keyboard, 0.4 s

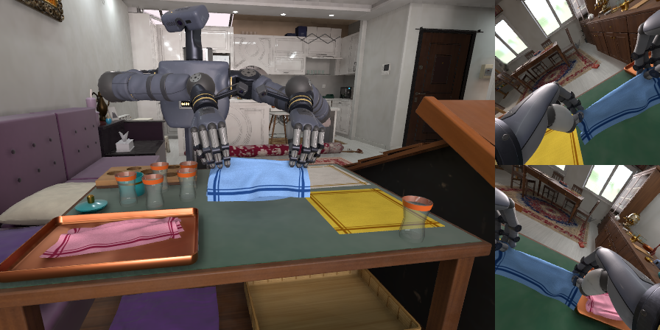R -52 150 594, 21 96 -19, 11 -22 -97, 0, tips 15 46 122, 21 58 125, 4 55 124, -12 52 121, -27 54 109. L 108 156 616, -14 96 -23, -12 21 97, 0, tips 15 -43 122, 21 -56 125, 4 -55 124, -12 -52 122, -27 -54 109. Base. Camera 286, 0 26 97, 100 0 0

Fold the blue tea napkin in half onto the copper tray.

R> a33 r23 s22 k7 q1 L> a33 r23 s22 k7 l1
